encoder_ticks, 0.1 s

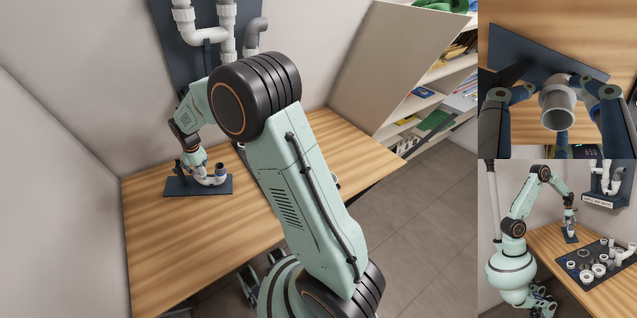R joints -15 29 95 -3 47 139, 486 133 117, -1 0 -100, -54 -84 1, 57, tips 0 -36 146, 35 9 146, -25 28 146. Torso joints 246. Base. Camera 42 174 708, 56 -30 -78, -47 -88 0
1881,2382,3134,2015,2581,3629,57,0,-36,146,35,9,146,-25,28,146,246,0,0,2048

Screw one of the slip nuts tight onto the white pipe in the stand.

1881,2382,3134,2014,2582,3634,72,0,-44,146,40,19,147,-35,29,146,246,0,0,2048
